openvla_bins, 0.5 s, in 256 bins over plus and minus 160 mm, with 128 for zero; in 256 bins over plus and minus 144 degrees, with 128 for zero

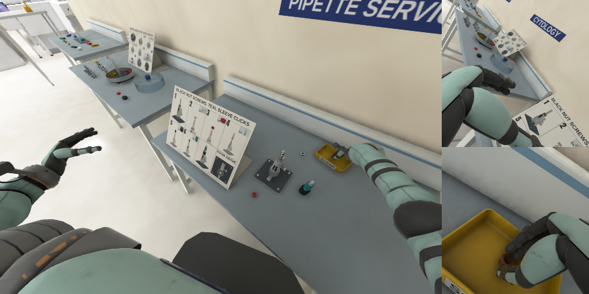R 552 46 723, -15 46 88, 76 -52 40, 18, tips 12 23 104, 17 53 105, 4 54 106. L -352 -21 414, 77 -45 46, 64 52 -56, 81, tips 13 10 103, 18 -89 104, 3 -89 105. Base. Camera 624, -3 -64 -77

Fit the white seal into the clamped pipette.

113 93 90 127 127 125 104 128 124 128 128 133 128 128 135 128 128 128 128 128 128 128 255 128 128 128 128 128 128 128 128 128 128 128 128
